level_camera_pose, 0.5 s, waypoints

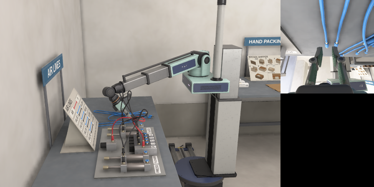R -85 719 1884, 57 81 14, -24 0 97, 24. Base. Camera 1591, 0 28 96, 100 1 0
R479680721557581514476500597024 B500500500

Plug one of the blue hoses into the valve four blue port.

R488685723559579515475500597019
